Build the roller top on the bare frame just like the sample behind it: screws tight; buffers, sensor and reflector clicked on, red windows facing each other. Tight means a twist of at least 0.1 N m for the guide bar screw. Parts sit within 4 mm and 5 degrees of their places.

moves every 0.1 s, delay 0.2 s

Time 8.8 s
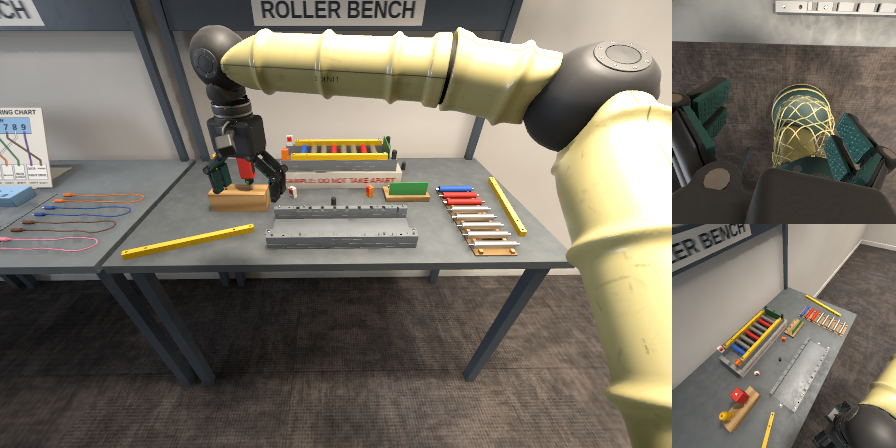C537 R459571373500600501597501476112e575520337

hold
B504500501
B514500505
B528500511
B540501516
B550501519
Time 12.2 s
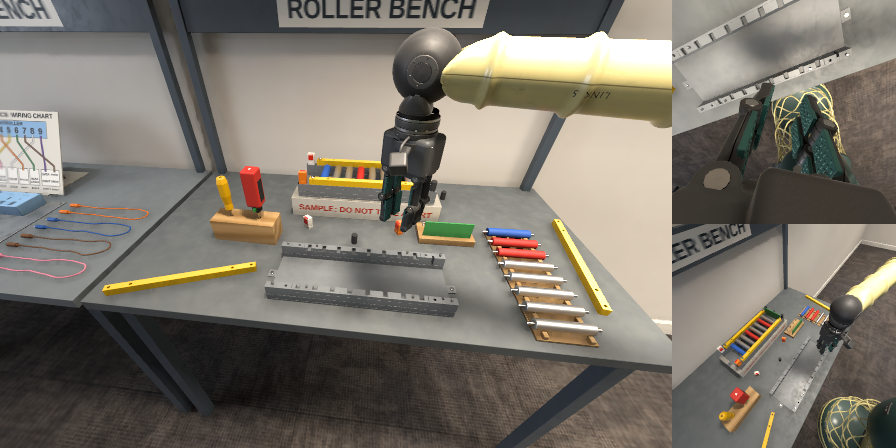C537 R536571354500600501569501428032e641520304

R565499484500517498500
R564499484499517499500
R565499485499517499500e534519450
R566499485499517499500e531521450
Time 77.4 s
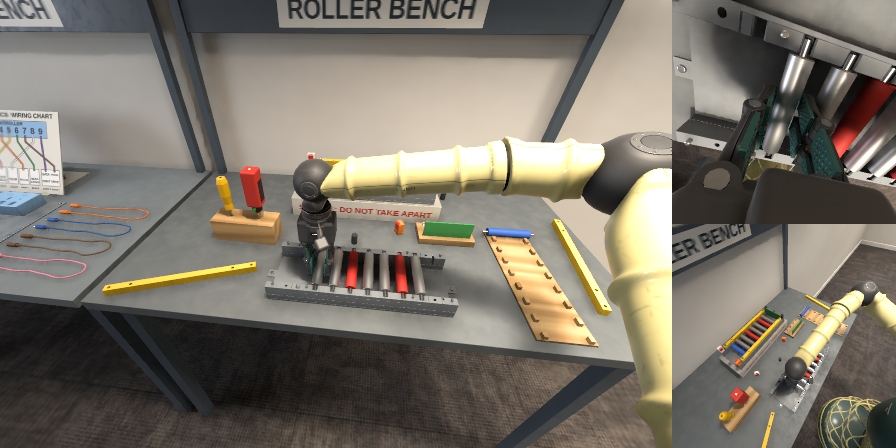C537 R493622373500600500599500489028e606545339

R510472503501501500500
R527469508501503500500
R544474512500507500500
R554483515499513500500
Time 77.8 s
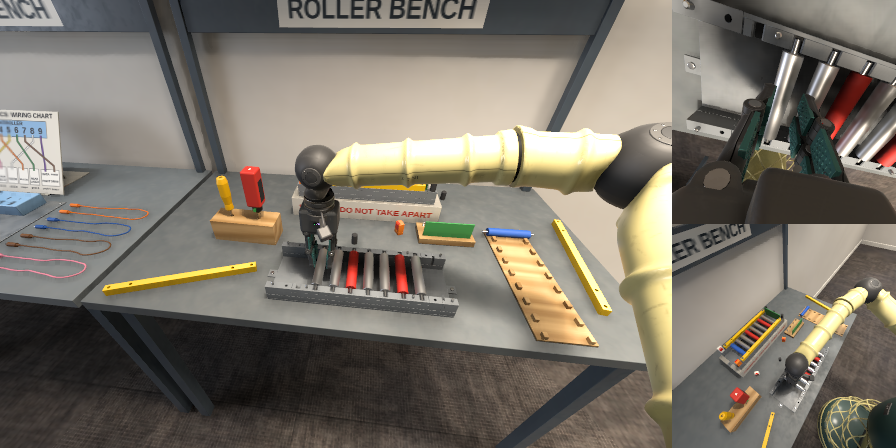C537 R496614374500600501599500488028e608541337

R559491518500518500500
R560496518500521500500e540503476
R560499517500523499500
R560500518500523499500
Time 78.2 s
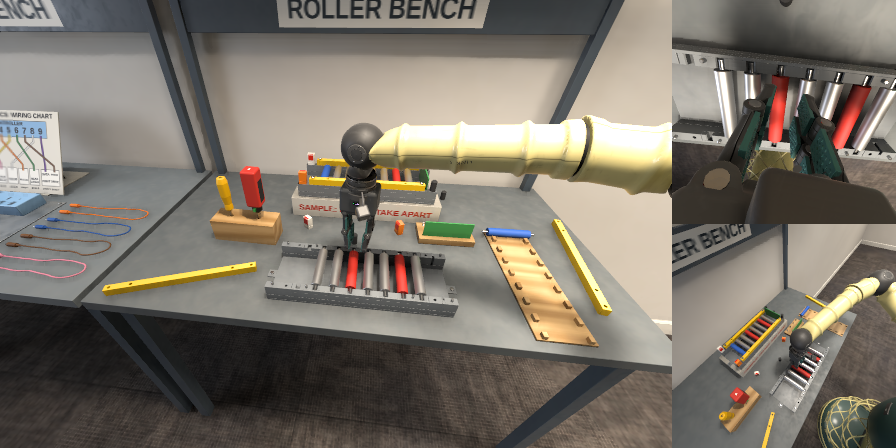C537 R519607381500600501595501467028e624538327

R560500518500523499500
R560499517500523500500
R560499517500523500500
R560500518500522499500
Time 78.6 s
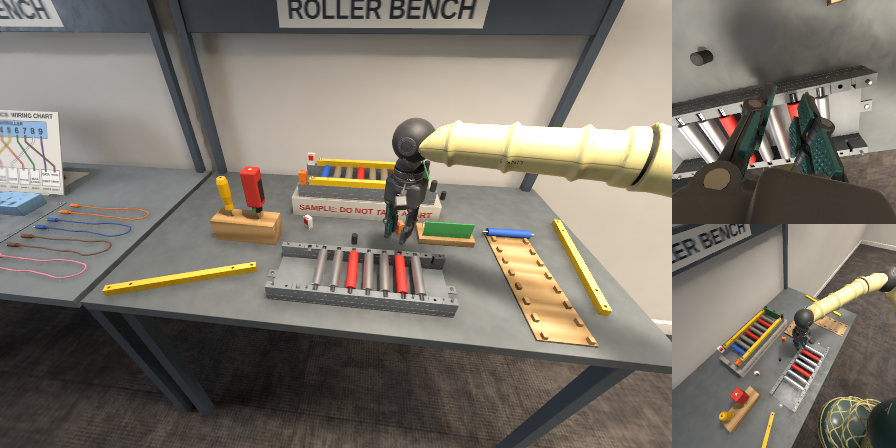C537 R546607389500600500578500437028e639540317

R560500518500522499500e521506481
R559500518500523499500e520507481
R560500517500523499500
R560500517500523499500
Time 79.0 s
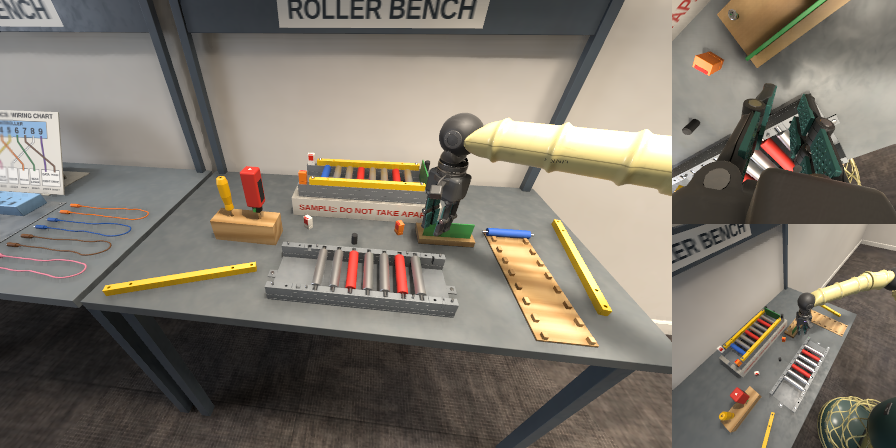C537 R572607397499600500552500415028e650541307

R560500518501523499500
R559500518501522499500
R560501518500522499500
R559502518500521499500
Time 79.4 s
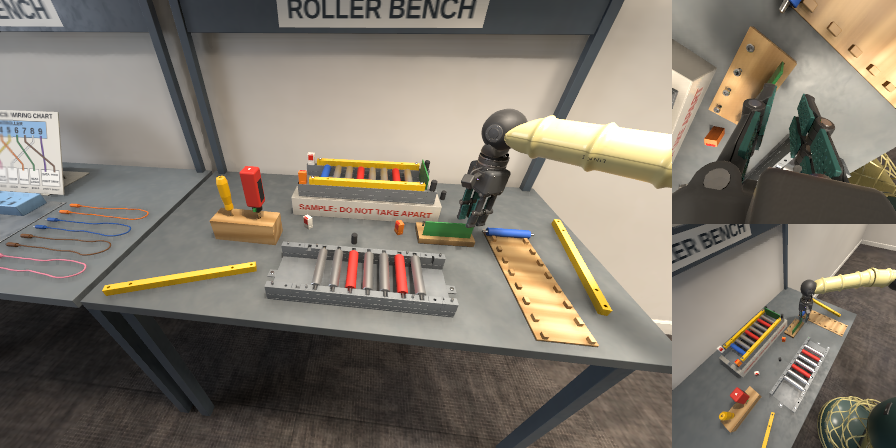C537 R598607404499600500520500402028e657543300

R557506517500517499500
R551510515501511499500
R538514512501506499500
R521517507
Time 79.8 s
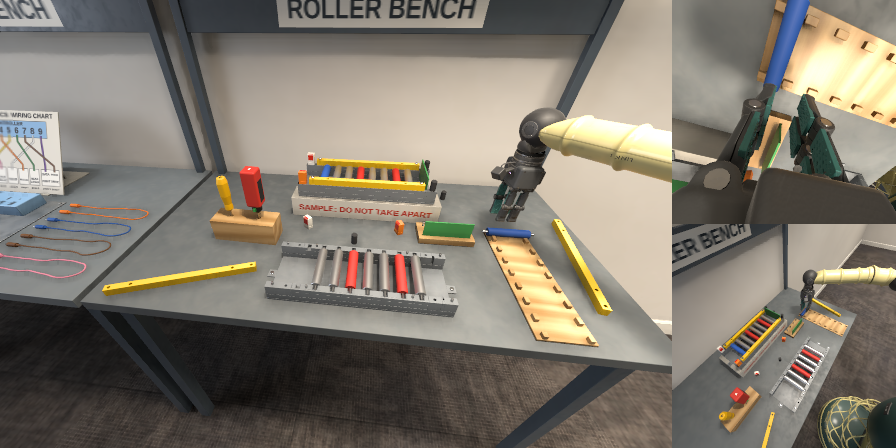C537 R623609412499600500492500400028e659545298

R507514503
R500507501
hold
hold
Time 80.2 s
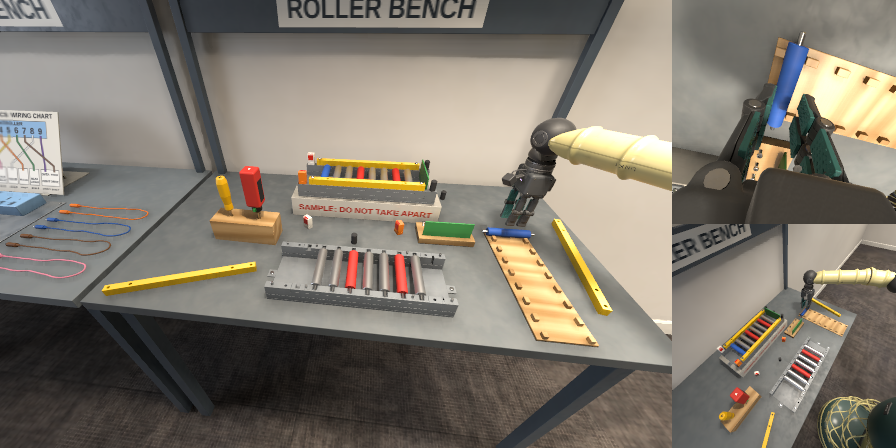C537 R632615414500600500489500401028e660549298

hold
hold
R498499500
hold
hold
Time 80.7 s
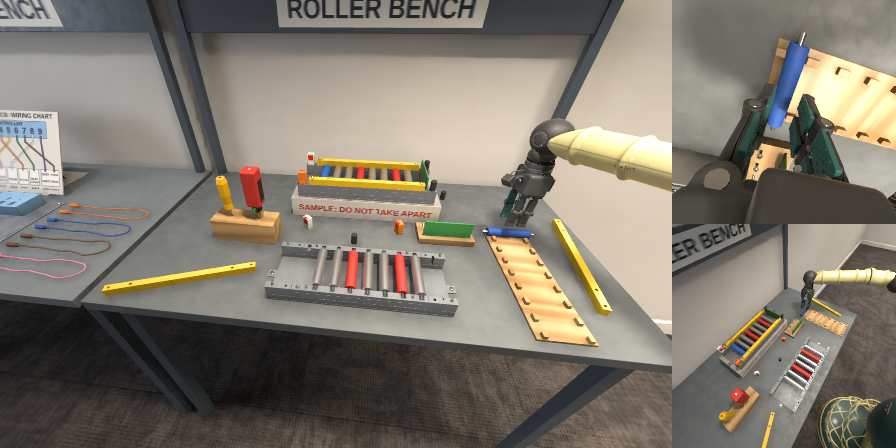C537 R632615415500600501489501401028e660549298

hold
R501509500500500500507
R503518500e503512501
R504523500499500500500
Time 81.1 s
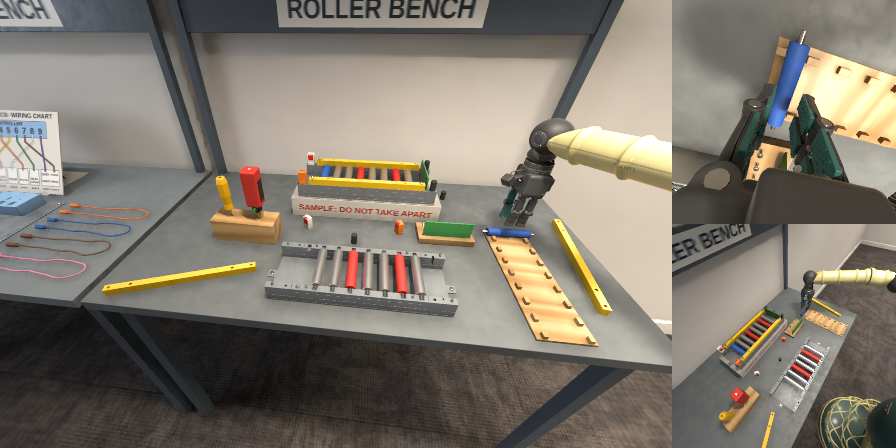C537 R631615415500600501489501401029e660549298

R503523500
R501520500
R500515499
R499508499
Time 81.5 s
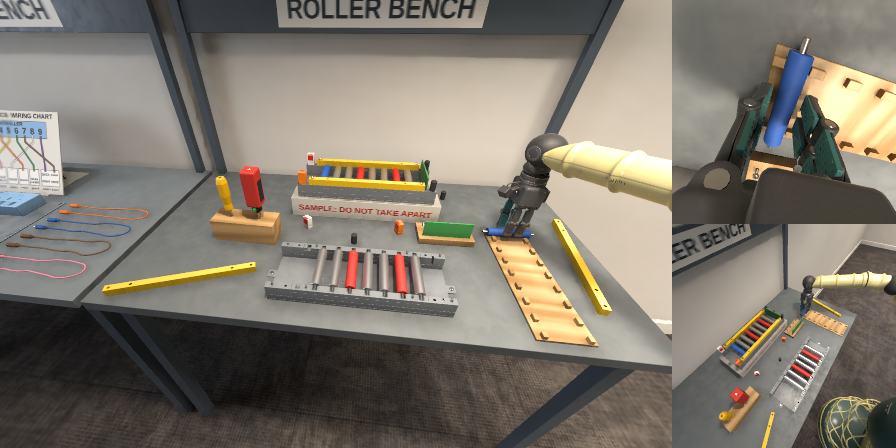C537 R633625415500600500489500401035e661554299

hold
hold
hold
R500499500
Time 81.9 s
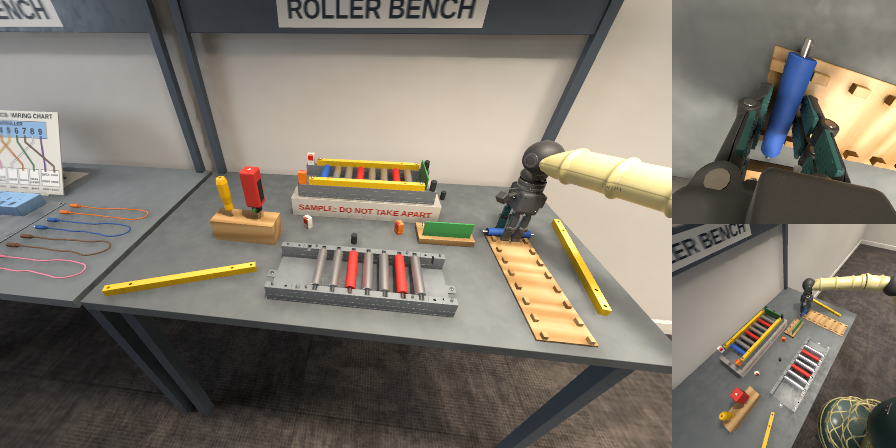C537 R633628415500600500489500401035e661555299

hold
R501499500
hold
hold
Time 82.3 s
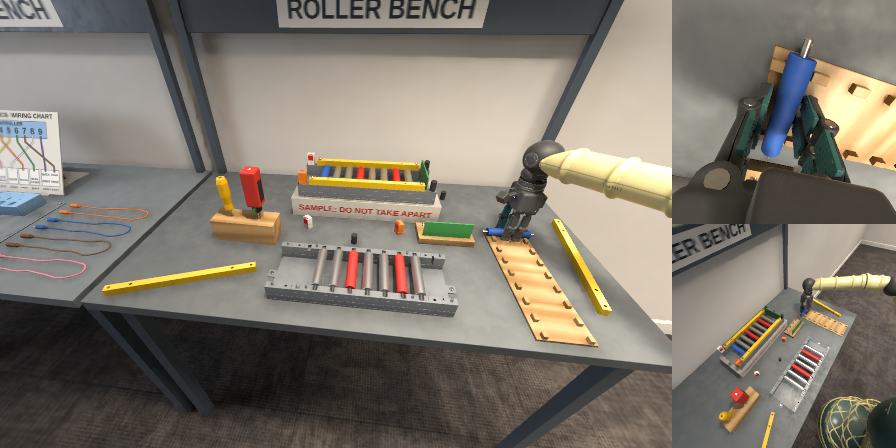C537 R633628415500600500489500401035e661555299

hold
R499500500500500500465
hold
hold
hold
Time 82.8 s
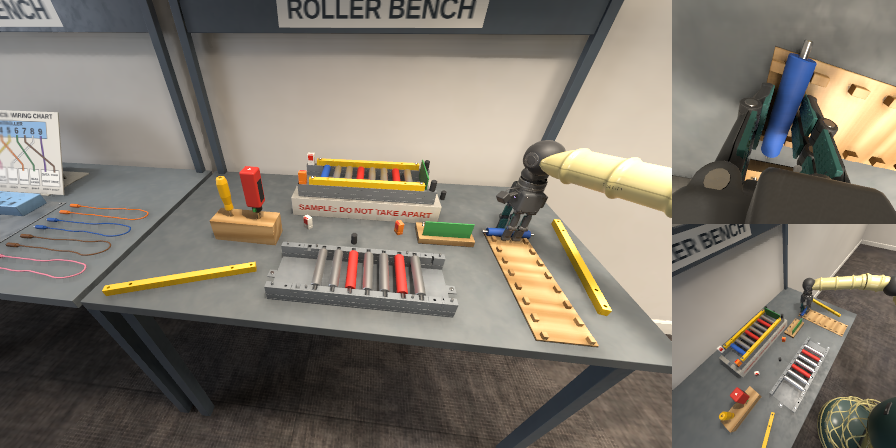C537 R633628415500600500489500401026e661555299

R500492500
R499480500
R493466498500499500500
R482455495500497500500
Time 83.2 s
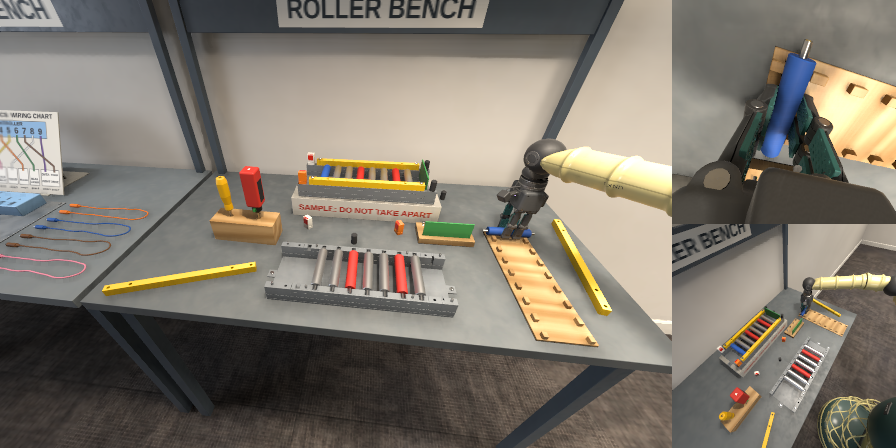C537 R633626415500600500489500401025e661555299

R468454492500493500500
R454463489500488500500
R444475486499484500500
R439485485499481500500
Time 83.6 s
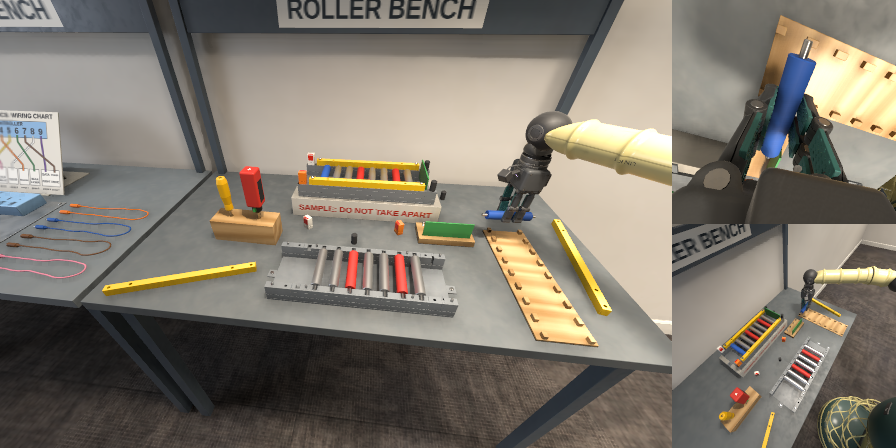C537 R624609412500600500497500400025e660547297

R437493484499479500500
R436497484500479501500e490497511
R436499484500479501500e488499514
R436500483499479501500
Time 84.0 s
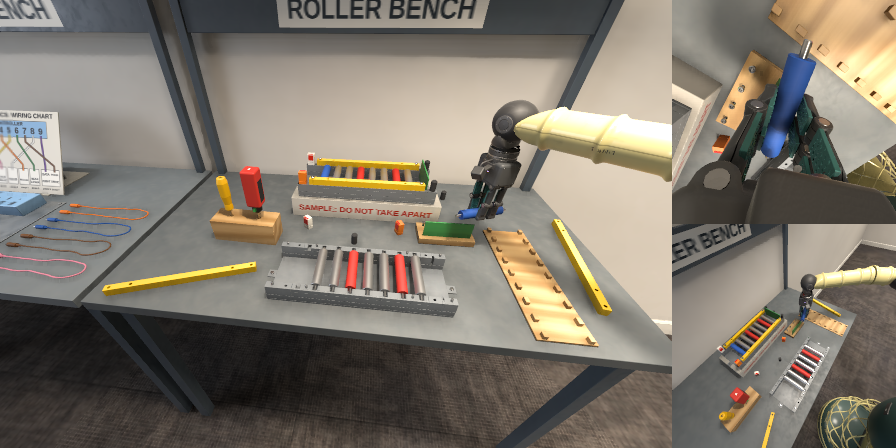C537 R598603405501600500525500403025e656541300

R436500484499479501500
R436500484500479501500
R436500483500479500500
R436499483500479500500
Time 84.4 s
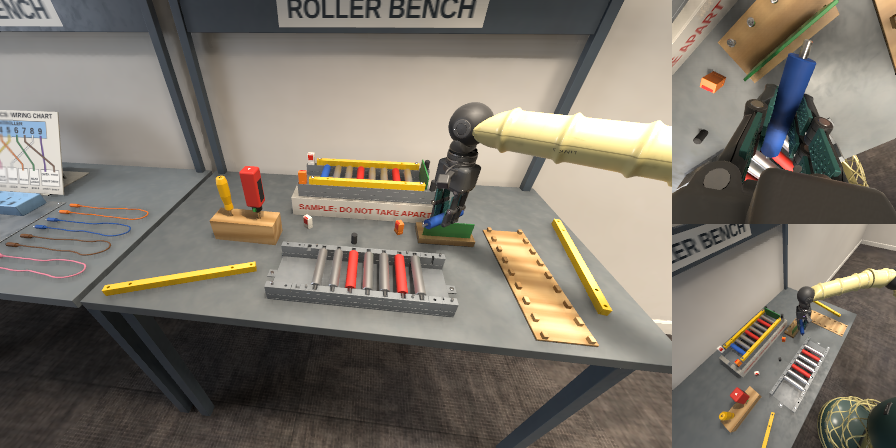C537 R571603398500600500554500416025e650540306

R436499484499480501500
R437500484499480501500e472501525
R437500484500479501500
R437500484500479501500
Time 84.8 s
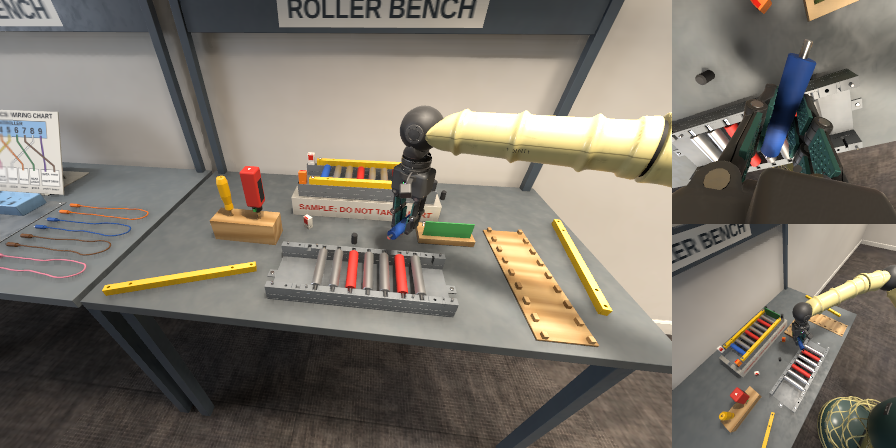C537 R544603391501600500576499436025e639537316

R437499484500479501500
R437500484500480500500
R437503484500481500500
R438506484500482501500
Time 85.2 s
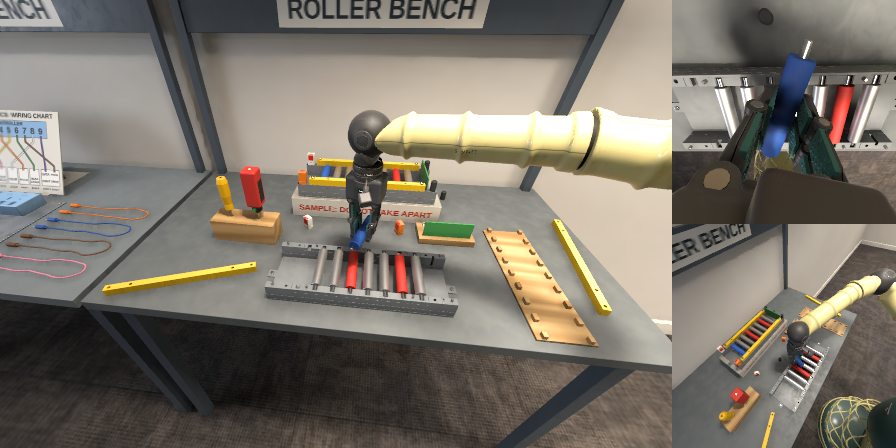C537 R516603384500600500593500463025e624537326

R442511484500485501500
R449518486500490501500
R463524490500494501500
R481525495
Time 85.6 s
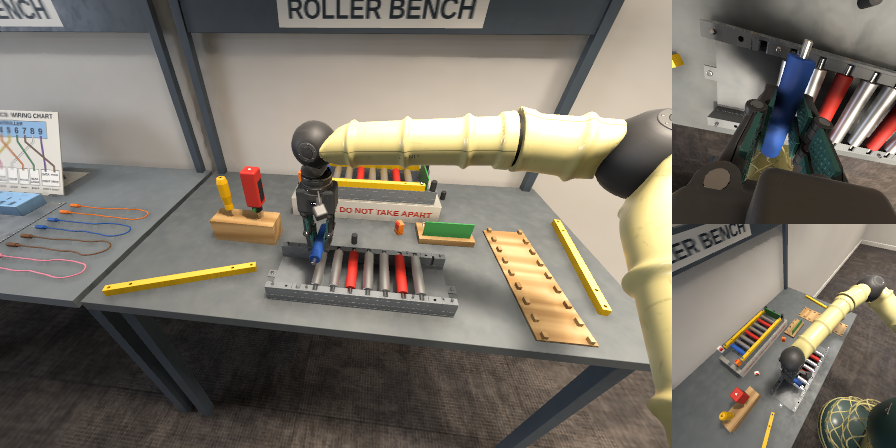C537 R491607377501600500599499486025e605537336

R495518499
R500507500
hold
hold
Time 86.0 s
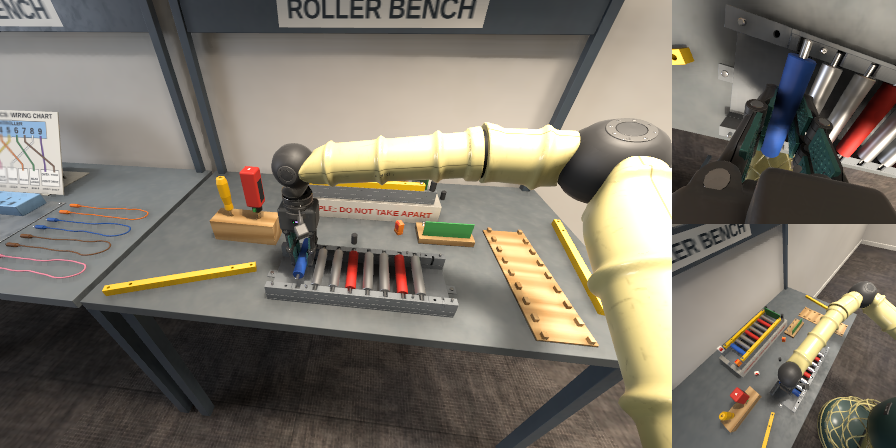C537 R483616375500600500599500490025e597541341

R500504500
R500509500
R500511499
R500510499
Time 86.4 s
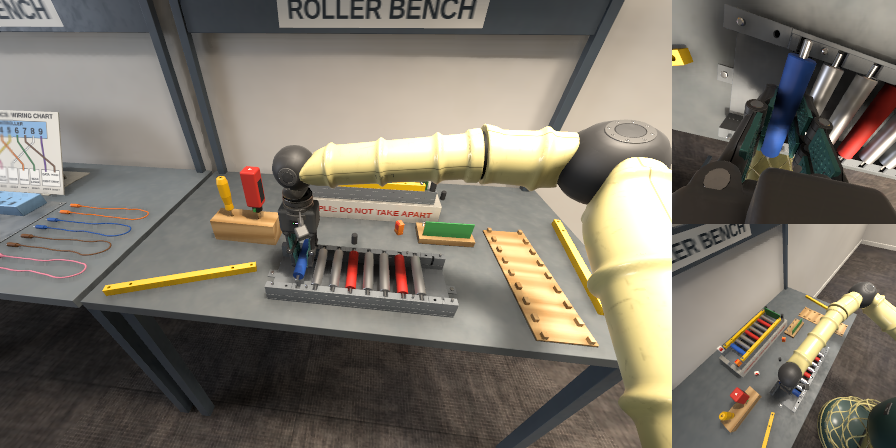C537 R483617375500600500599500489025e597542341

R500510500
R500510500
hold
hold
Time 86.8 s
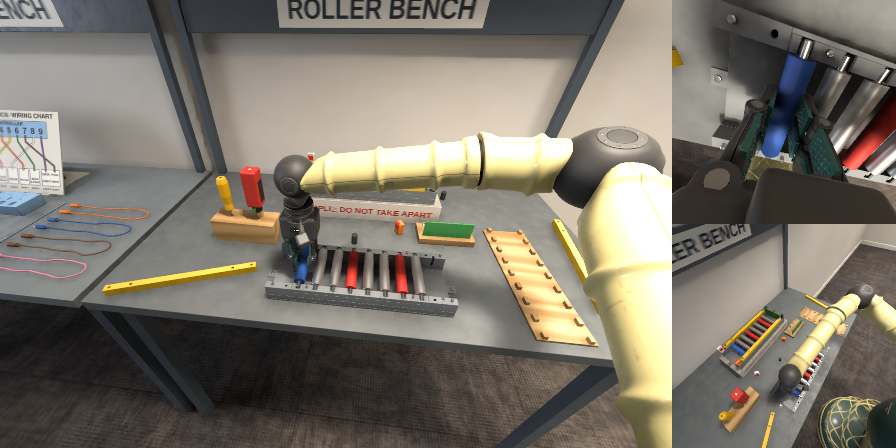C537 R483622375500600500599500489025e597544342

hold
R499500500500500500514
R499500500500500500505
hold
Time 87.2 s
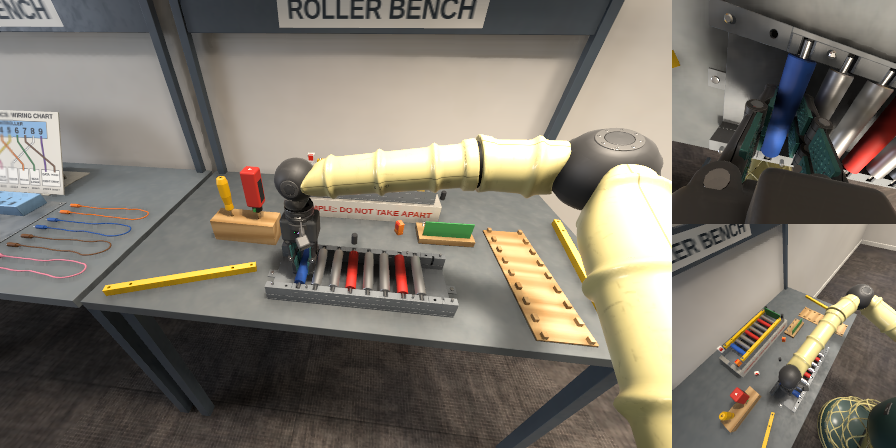C537 R483623375500600500599500489025e597545342

hold
hold
hold
R500493500
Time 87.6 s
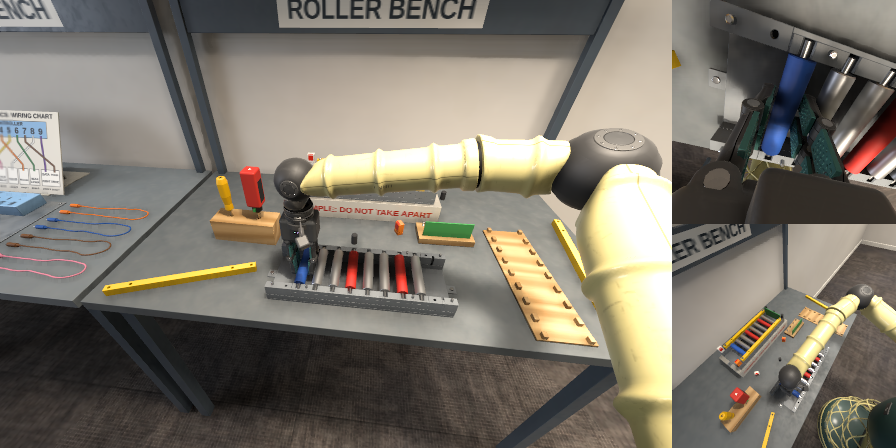C537 R483623375500600500599500489030e597545342

R501480500
R514472501
R534471502
R553477504500501500500e544494480
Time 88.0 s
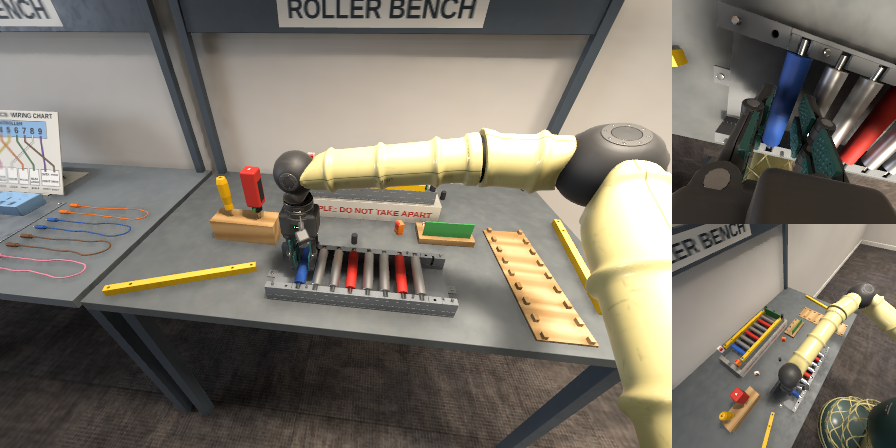C537 R484617375500600500599500490030e597543341

R563486505
R565494505500502500500
R566497504
R567498504499502499500
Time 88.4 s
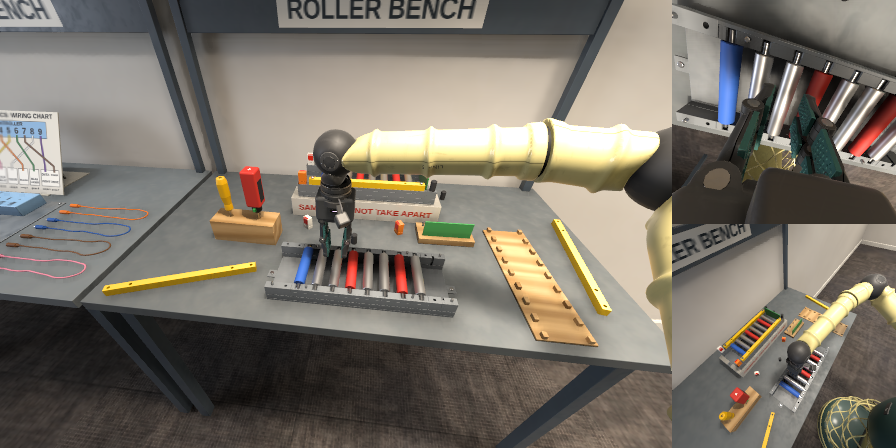C537 R506609376499600500599501488030e615540333

R567500505499503499500
R566501505500503499500e545509467
R566500505500502499500
R567499505500502499500
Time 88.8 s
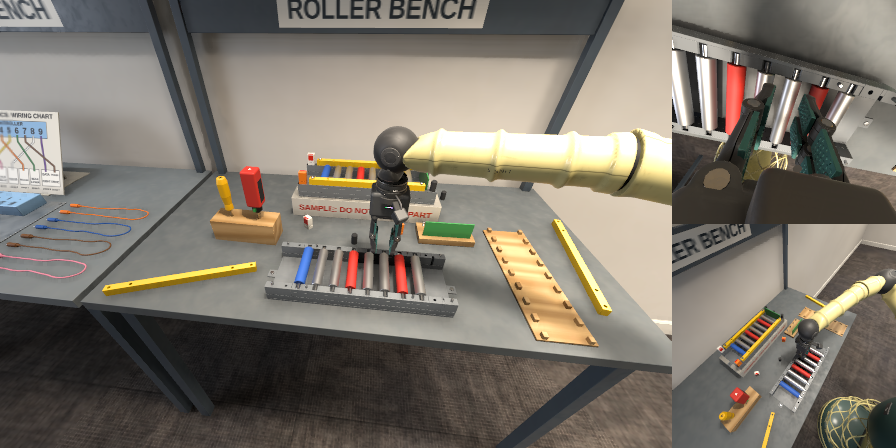C537 R535609379500600500599500485030e636541320

R566499505500502500500
R566500504500503500500
R566501505e530511466
R566500505500502499500e526511468
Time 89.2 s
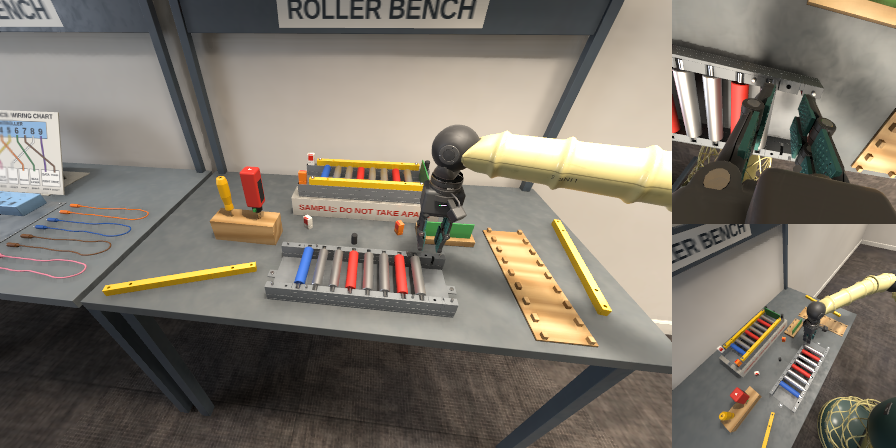C537 R564608381499600501598501482030e654545305

R566500505499502499500e523509469
R566499505500503499500e521508470
R565500504500503499500e519508471
R566500504500502499500e516508474
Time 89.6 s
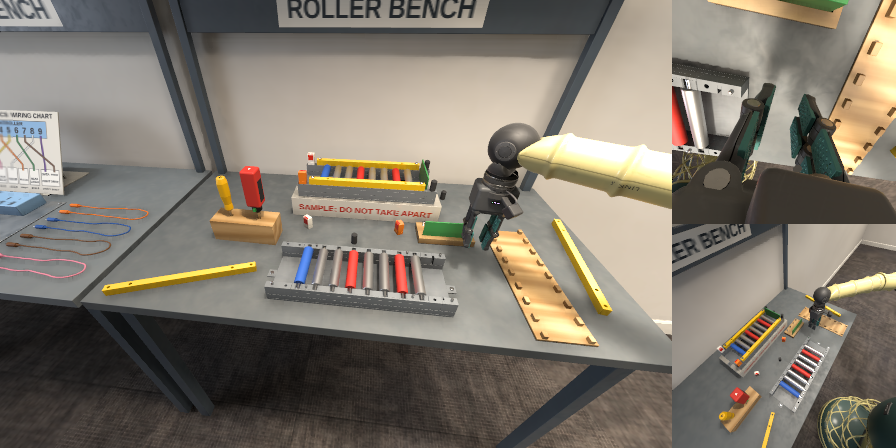C537 R593608383499600500598501478030e666550290

R566500505500502499500
R565499505500502499500
R565499505500502499500
R566500506500503499500
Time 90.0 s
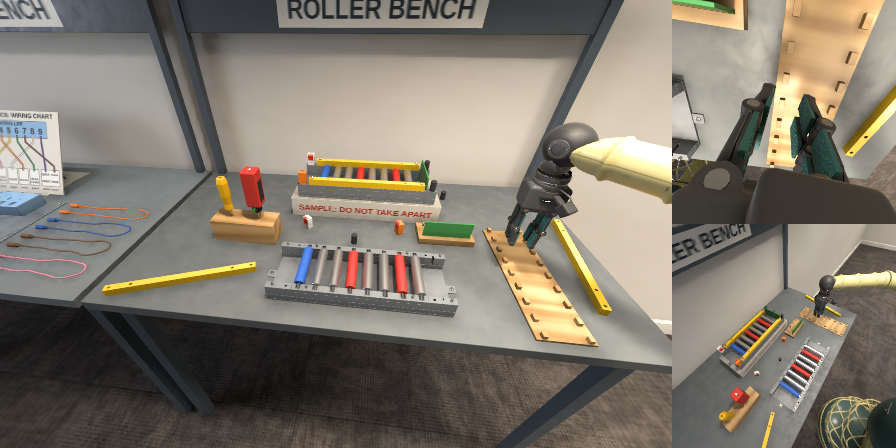C537 R622609385499600500597500475030e674553278

R566501506
R563503505e506509489
R559504505501501499500
R546508504
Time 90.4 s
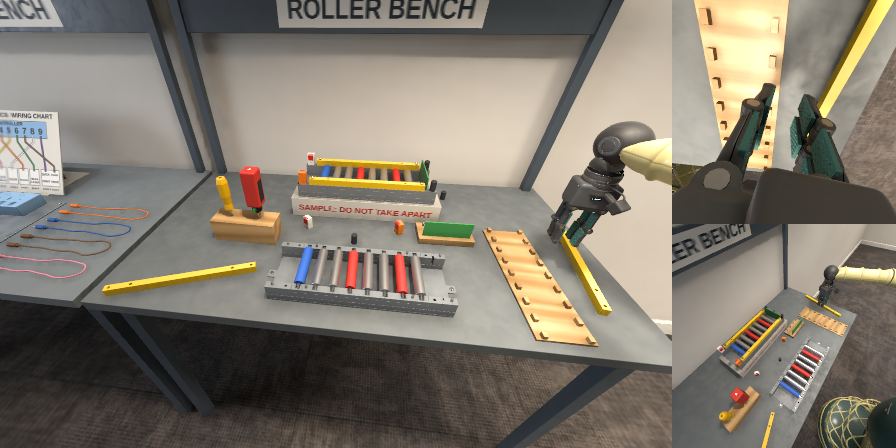C537 R651609388499600500596500472030e677555271

R528513502
R511513502
R502506501500500499500
R499500501
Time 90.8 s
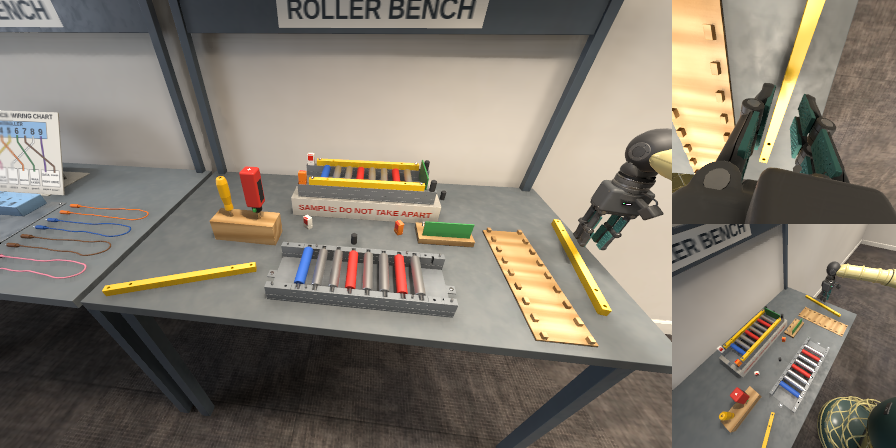C537 R668613389499600500596501471030e679559269

hold
hold
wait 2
R498499500
hold
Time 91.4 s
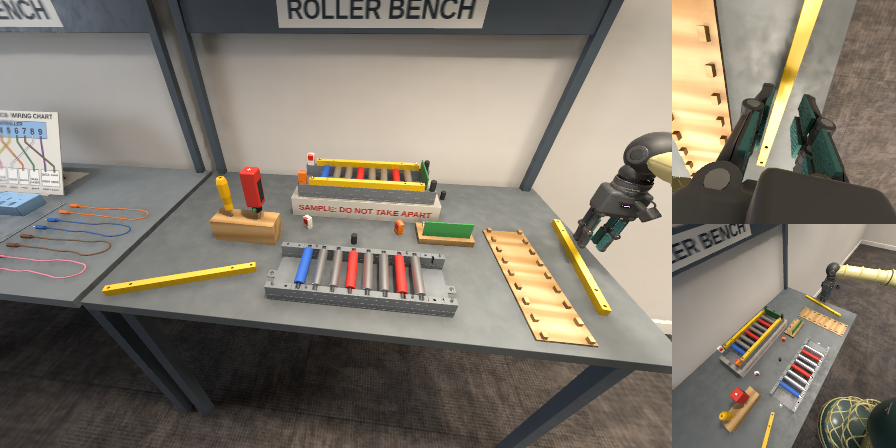C537 R668614389500600500596500471030e679559269

hold
R499500500
hold
R499501500500500500504
R499509500
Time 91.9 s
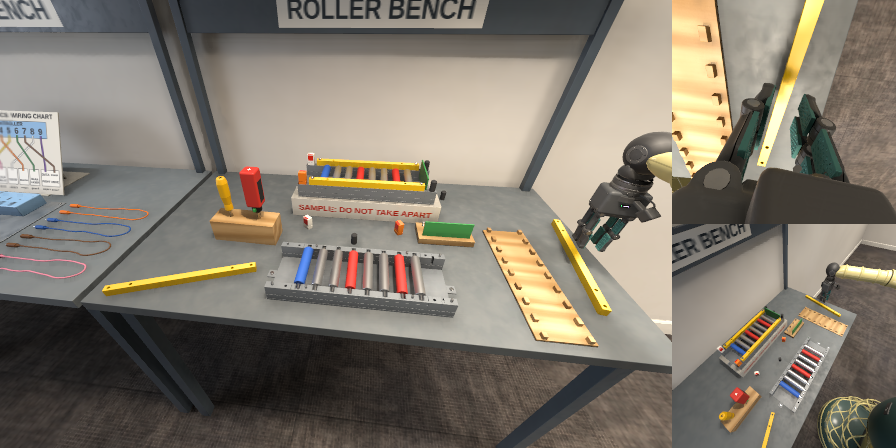C537 R668614389500600500596500471030e679559269

R500518500
R500524500
R500525499
R499521499
